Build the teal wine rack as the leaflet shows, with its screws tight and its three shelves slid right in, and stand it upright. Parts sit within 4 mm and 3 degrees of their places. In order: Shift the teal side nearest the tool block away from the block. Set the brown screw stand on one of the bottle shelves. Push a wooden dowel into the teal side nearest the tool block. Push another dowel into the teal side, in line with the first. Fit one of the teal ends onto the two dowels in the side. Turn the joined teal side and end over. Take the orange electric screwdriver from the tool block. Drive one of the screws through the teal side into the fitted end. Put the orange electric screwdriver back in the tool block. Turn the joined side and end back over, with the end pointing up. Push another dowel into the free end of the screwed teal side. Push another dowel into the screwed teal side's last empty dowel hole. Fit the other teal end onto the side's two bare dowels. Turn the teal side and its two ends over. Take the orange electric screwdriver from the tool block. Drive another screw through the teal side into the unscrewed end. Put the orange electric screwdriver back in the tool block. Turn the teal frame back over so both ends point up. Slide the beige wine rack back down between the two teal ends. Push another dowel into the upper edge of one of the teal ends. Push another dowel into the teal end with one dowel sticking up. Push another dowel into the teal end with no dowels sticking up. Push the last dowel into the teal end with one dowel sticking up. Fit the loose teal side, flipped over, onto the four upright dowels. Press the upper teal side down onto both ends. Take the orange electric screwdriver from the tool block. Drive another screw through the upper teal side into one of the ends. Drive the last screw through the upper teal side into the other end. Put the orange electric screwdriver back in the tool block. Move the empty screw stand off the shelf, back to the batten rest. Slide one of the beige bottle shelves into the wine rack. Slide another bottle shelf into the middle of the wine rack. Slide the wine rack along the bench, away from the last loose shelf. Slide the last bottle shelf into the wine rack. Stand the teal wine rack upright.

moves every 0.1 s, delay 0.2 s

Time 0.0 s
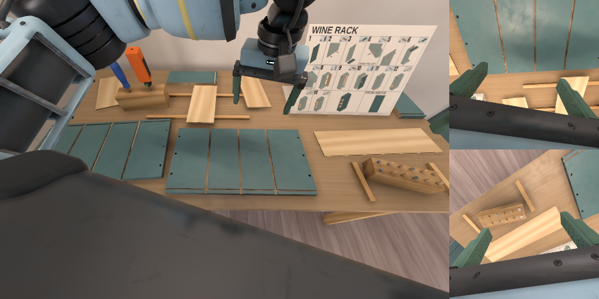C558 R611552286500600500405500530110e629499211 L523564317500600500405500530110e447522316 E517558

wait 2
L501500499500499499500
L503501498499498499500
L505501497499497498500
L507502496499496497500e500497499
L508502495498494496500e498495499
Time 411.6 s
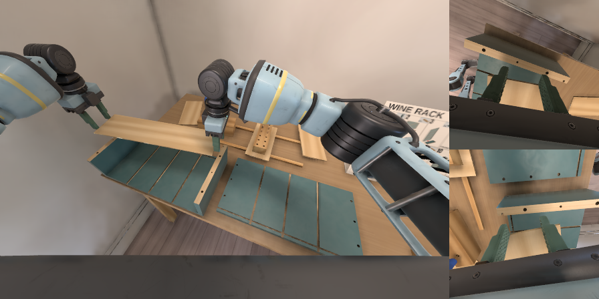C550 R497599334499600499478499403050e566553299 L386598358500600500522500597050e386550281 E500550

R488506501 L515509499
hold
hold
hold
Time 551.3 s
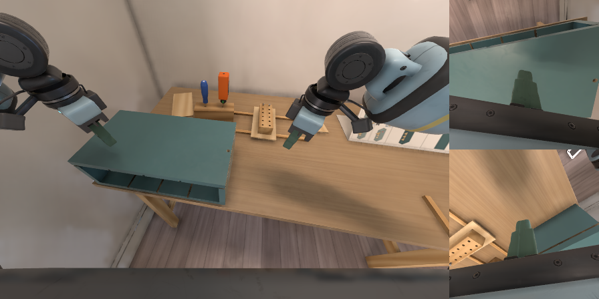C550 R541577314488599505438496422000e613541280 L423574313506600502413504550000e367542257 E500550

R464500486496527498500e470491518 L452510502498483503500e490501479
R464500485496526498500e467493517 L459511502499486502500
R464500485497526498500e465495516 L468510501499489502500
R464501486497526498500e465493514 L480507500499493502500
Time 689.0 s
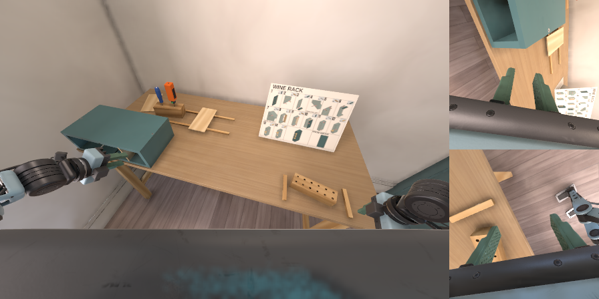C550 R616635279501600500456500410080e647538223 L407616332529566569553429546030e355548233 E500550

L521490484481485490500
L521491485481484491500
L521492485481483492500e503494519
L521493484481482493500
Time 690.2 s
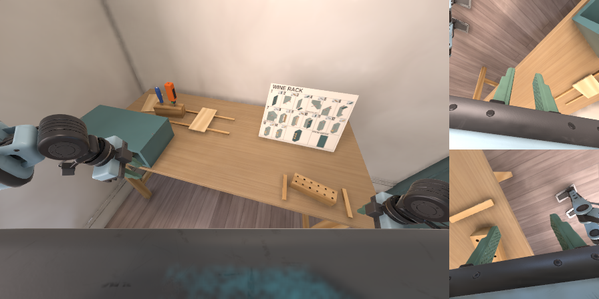C550 R616636279501600500456500410080e647538223 L434607311518597518472487595030e362543258 E500550

L506499495494494500500
L502500498
hold
hold
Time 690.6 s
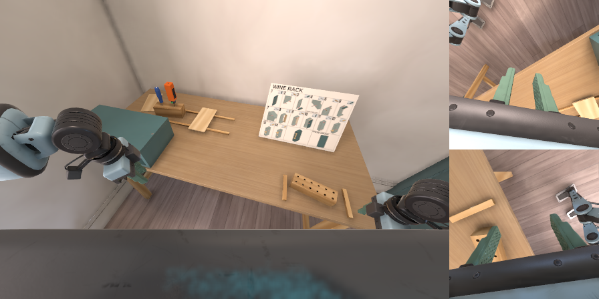C550 R616635279501600500456500410080e647538223 L438606307515599507458500591030e364542262 E500550

hold
B502501501
B508505502
B516510504
B525516507
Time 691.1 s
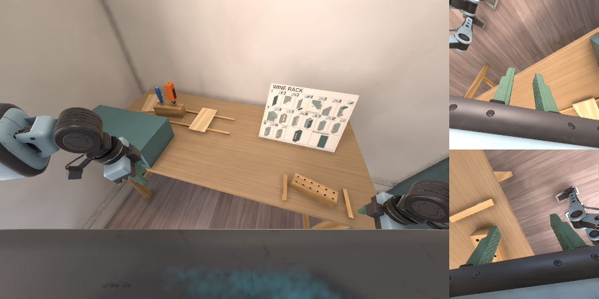C550 R615635279500600500456501410080e647538224 L438606307515599508459499591030e364542263 E500550

B533521509
B541526511
B546530513
B551533514
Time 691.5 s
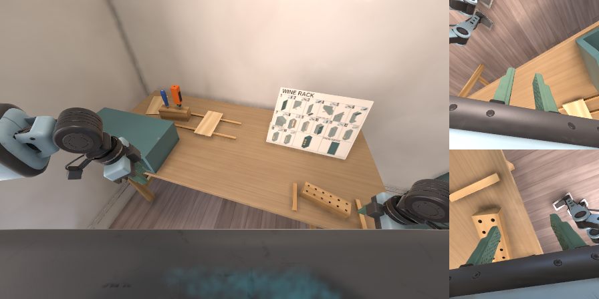C550 R615635279500600500456501410080e647538224 L438606307515599508459499591030e364542262 E500550

B554535515
B557537516
B558537516
B558537516
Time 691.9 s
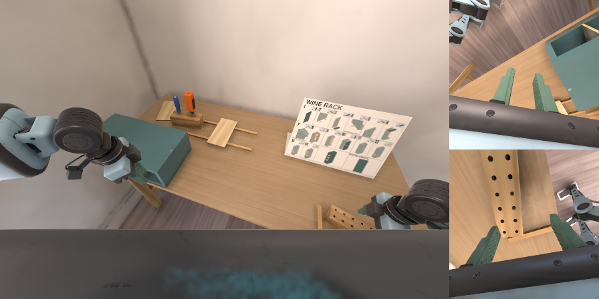C550 R615635279500600500456500410080e647538223 L438606307515599507459500591030e364542262 E500550

B556536516
B553534515
B548531514
B543528512
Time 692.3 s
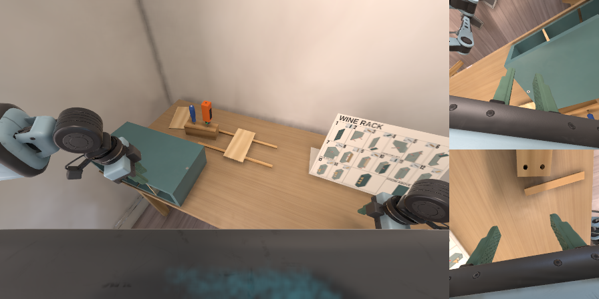C550 R616635279501600500456500410080e648538223 L438606307516599507459500591030e365542262 E500550

B537524510
B530519508
B522514506
B513508504
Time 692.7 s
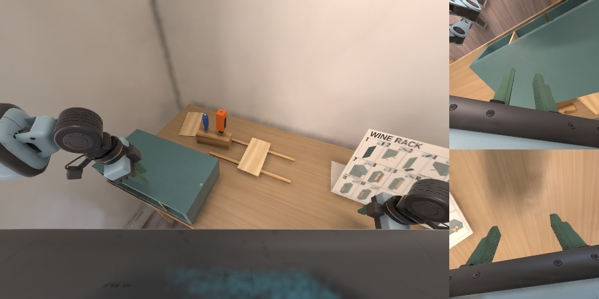C550 R616635279501600500456500410080e648538222 L438606307516599507459500591030e365542261 E500550

hold
hold
hold
hold
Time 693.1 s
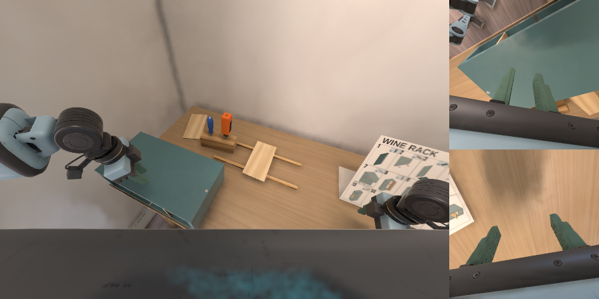C550 R616635279501600500456500410080e647538223 L438606307516599507459500591030e364542262 E500550

hold
hold
hold
R500500499500500500483
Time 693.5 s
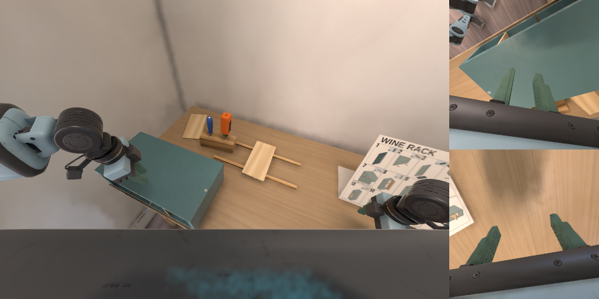C550 R616635279501600500456500410080e647538223 L438606307515599507459500591030e365542262 E500550

R500500500
hold
hold
R500500500500500500487
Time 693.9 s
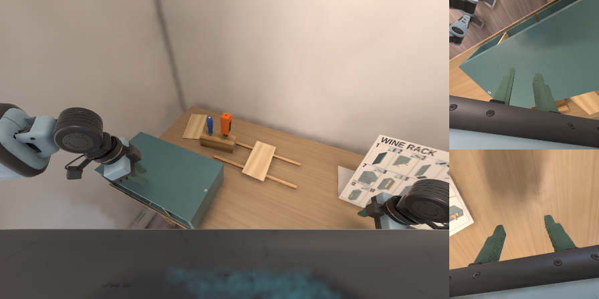C550 R616635279501600500456500410063e647538223 L438606307515599507459500591030e364542262 E500550

R499500501
R498500503
R492501511
R483502521
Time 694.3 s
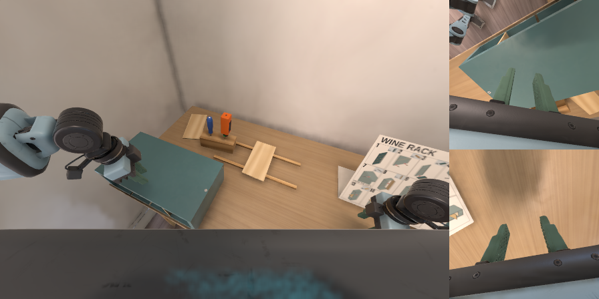C550 R615635280501600500456500410050e647539224 L438606307515599507459500591030e364542262 E500550

R475504530
R471504536
R468504540
R467504540
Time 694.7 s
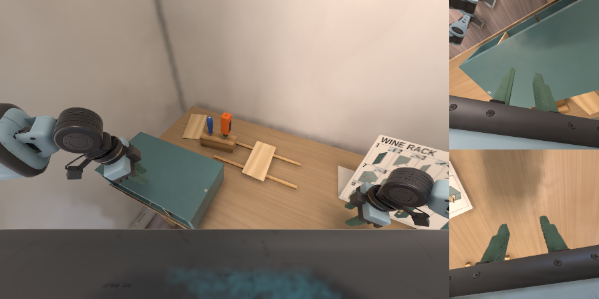C550 R606637291500600500456500410050e646554232 L438606307515599507459500591030e364542262 E500550

R467505540
R467504540
R467504540
R468504540
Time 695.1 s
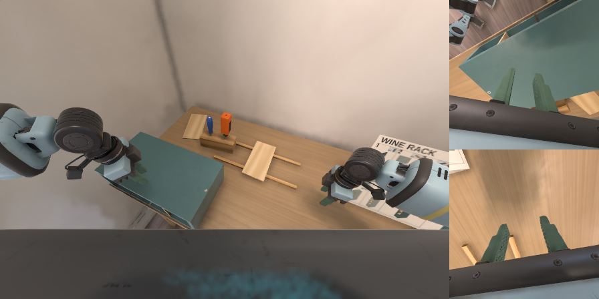C550 R592638309500600500456500410050e638574248 L438606307515599507459500591030e364542262 E500550

R468505541e469519539
R467505540
R467504540
R467505540
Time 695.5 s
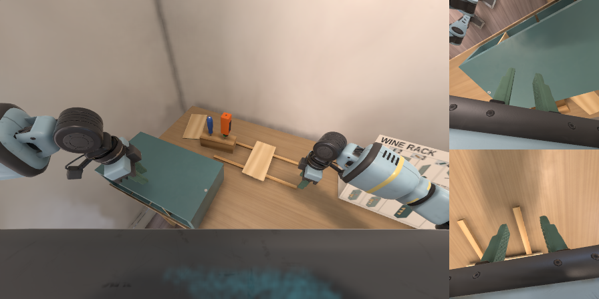C550 R578640326501600500456500410050e624583265 L438606307515599508459500591030e364542262 E500550

R468504540
R468504540
R468504541
R467504540501501501500
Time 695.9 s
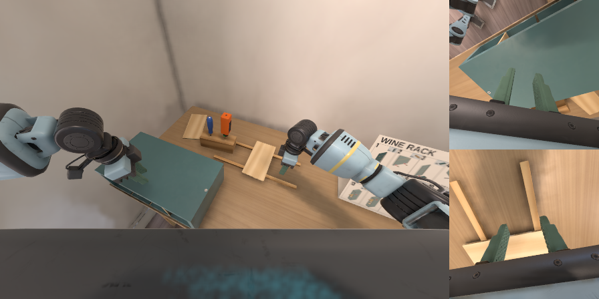C550 R564642344501600499456500410050e607586280 L438606307515599507459500591030e364542262 E500550

R469505538
R472507536501500500500
R478508528
R487508517
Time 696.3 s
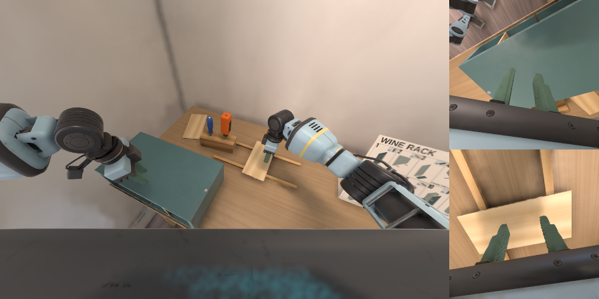C550 R550644360500600499456499410050e587584292 L438606307515599507459500591030e364542262 E500550

R495506508
hold
hold
hold
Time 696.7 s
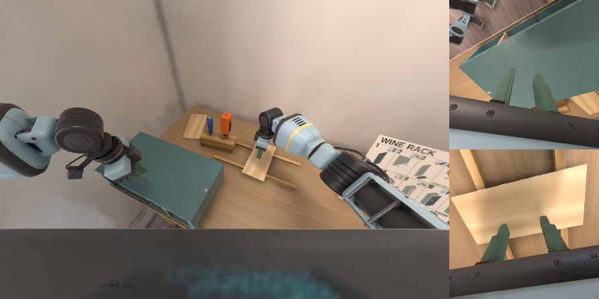C550 R547647365500600500456500410050e579583295 L438606307515599507459500591030e364542262 E500550

hold
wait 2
R501500499
hold
hold
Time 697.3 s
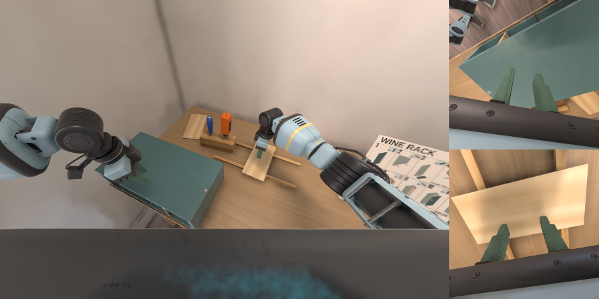C550 R547647365500600500456500410050e580583295 L438606307515599507459500591030e364542262 E500550

hold
R501506500
R501512500
R502520500
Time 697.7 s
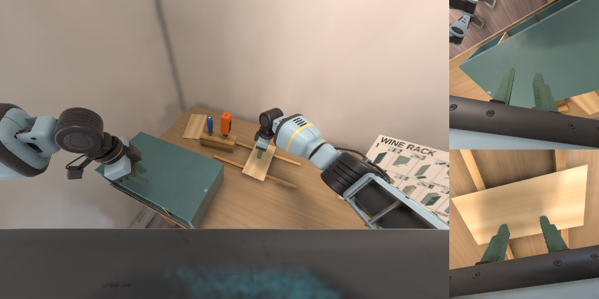C550 R547647365500600500456500410050e580583295 L438606307515599507459500591030e364542262 E500550

R502523500
R501522499
R501516500
R500511500
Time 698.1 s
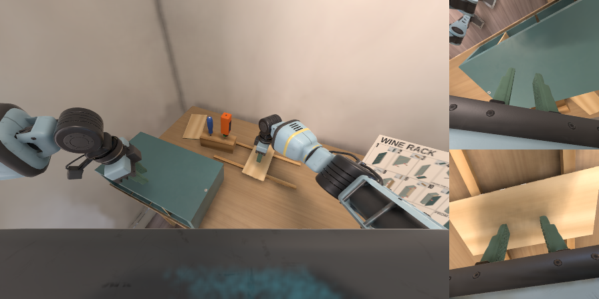C550 R548656364500600500456500410050e576586294 L438606307515599507459500591030e364542262 E500550

R500509499
R499509497
R497510492
R493510482
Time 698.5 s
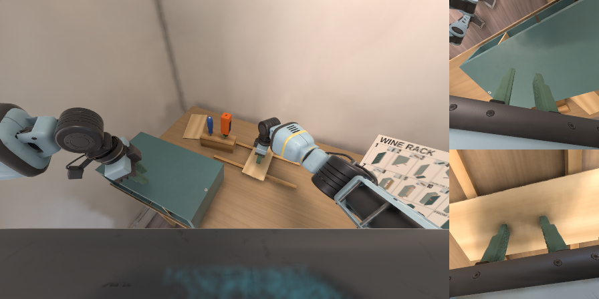C550 R548658365500600500456500410050e575586295 L438607307515599507459500591030e365542263 E500550

R490509472e524516487
R488509466
R487509465
R486509465
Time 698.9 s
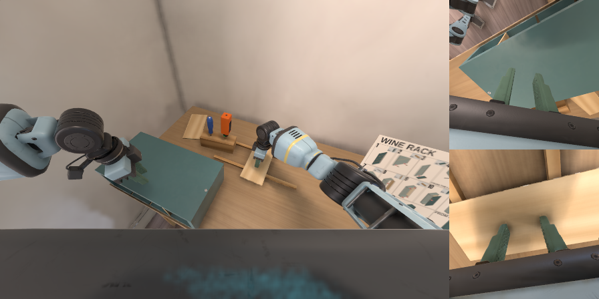C550 R544658356500600501456500410049e583590290 L438606307515599507459500591030e364542262 E500550

R486509465
R488510465
R490511465
R491511464
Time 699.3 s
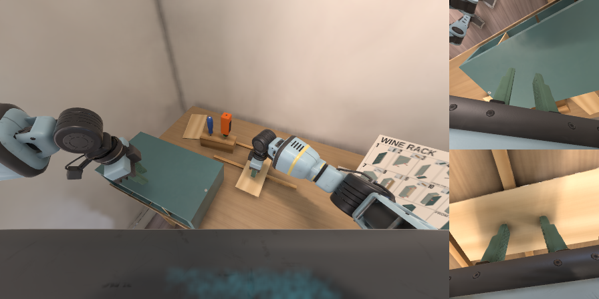C550 R538658342500600501456501410049e589595285 L438606307516599507459500591030e365542262 E500550

R491512464498499501500
R491512464
R500500503500500500500 L500500501
hold
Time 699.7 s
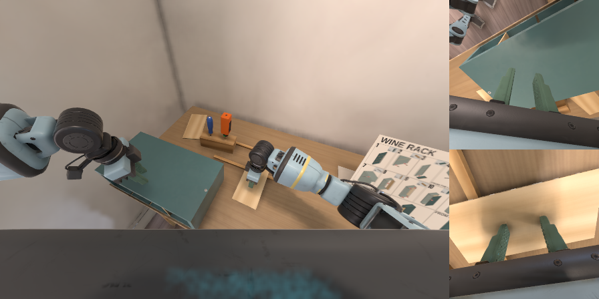C550 R535658333501600503456503410049e592598281 L438606307516599507459500591030e364542263 E500550

R500500502
hold
hold
hold
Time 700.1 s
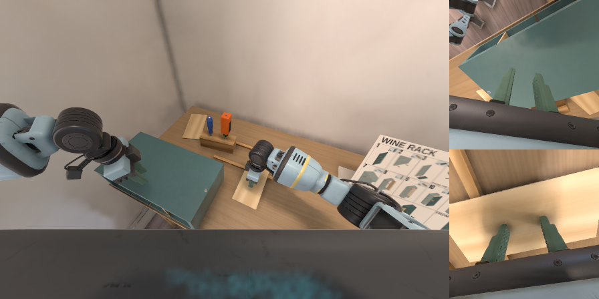C550 R535658333501600503456503410050e592598280 L438606307515599508459500591030e364542262 E500550

R499500498
R498500496
R497501495
R497501494
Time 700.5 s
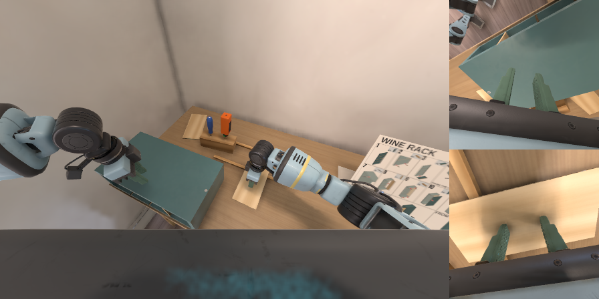C550 R534658332501600503456503410050e592598280 L438606307515599507459500591030e364542262 E500550

R497501494500499500500
R498501495
R499502496
R500504498
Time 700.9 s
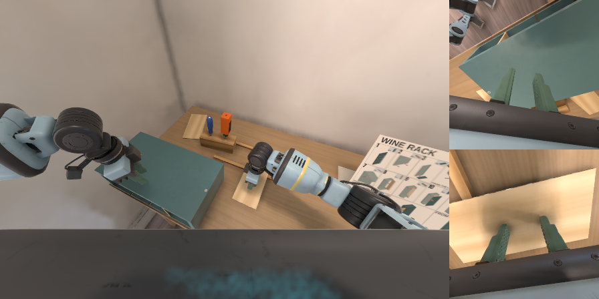C550 R533658330501600503457503410050e592599279 L438606307515599507459500591030e364542262 E500550

R500505500
R500500500
hold
hold
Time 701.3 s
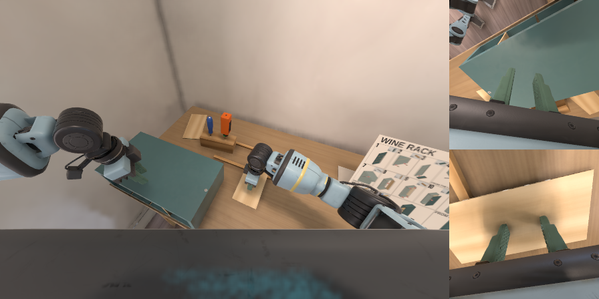C550 R533659329501600503457504410050e592599279 L438606307515599507459500591030e364542262 E500550

R500500500500500500500 L500499500
hold
hold
hold
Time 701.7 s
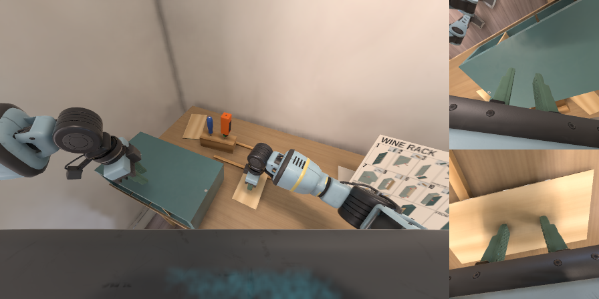C550 R533658329501600503457503410050e592599279 L438606307515599507459500591030e364542262 E500550

R500501500
R499502498
R498503495
R496503492500500500500
R496503491
R496503490
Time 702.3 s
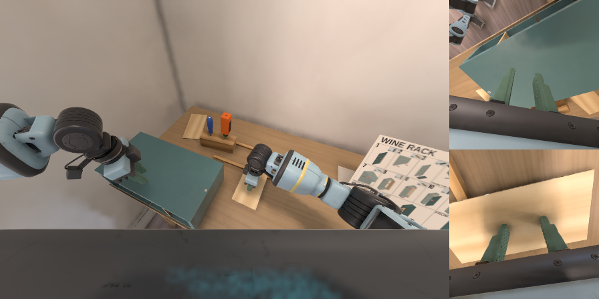C550 R532659328501600504457504410050e592600279 L438606307515599507459500591030e364542262 E500550

R497502491
R497502491
R496502491
R496502490
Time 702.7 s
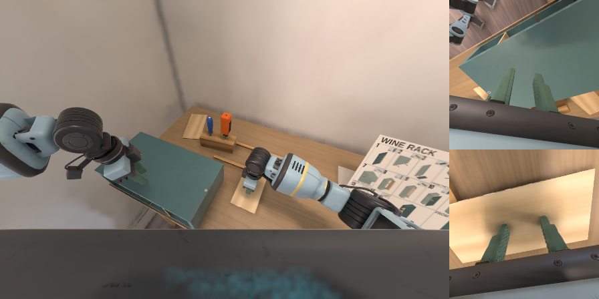C550 R531659324501600504457504410050e593601277 L438606307515599507459500591030e364542262 E500550

R496502490
R496502491
R496502491
R496502491
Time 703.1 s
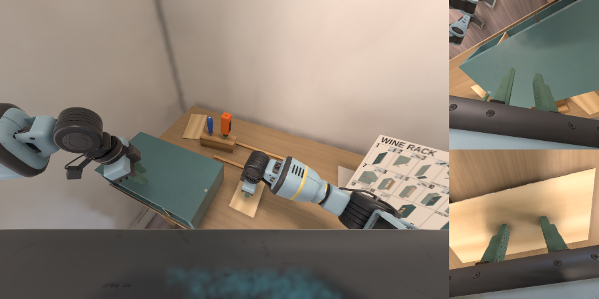C550 R529659321502600504457504410050e593602276 L438606307515599507459500591030e364542262 E500550

R496502491
R496502491
R495502490
R495502491
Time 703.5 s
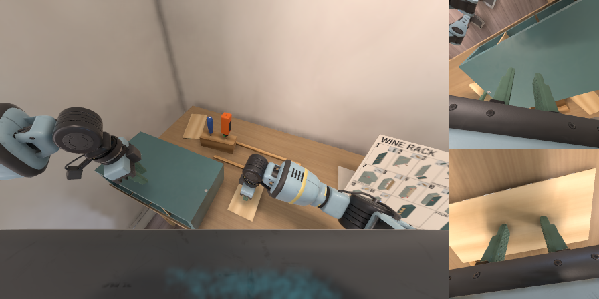C550 R527659317502600504457504410050e593603275 L438606307515599507459500591030e364542262 E500550

R496502491
R496502491
R496502491
R496502491
